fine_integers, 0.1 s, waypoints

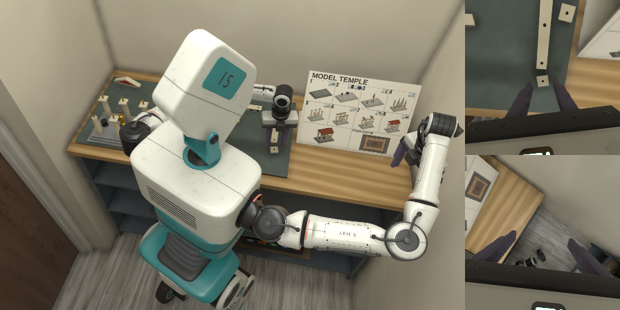R 442 -492 1119, 7 -6 -100, -64 -76 0, 128. L 486 -21 920, 0 0 -100, 60 -80 0, 49. Base. Camera -369 -391 2030, 51 34 -79, 57 -82 2
44158,-49164,111916,29175,-10663,1390,12800,48650,-2116,92045,-29758,-9996,-28,4898,0,0,0

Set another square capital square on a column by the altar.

44136,-49097,111922,29174,-10663,1392,12800,48617,-2211,89346,-29763,-9974,-86,4898,-7,0,-3
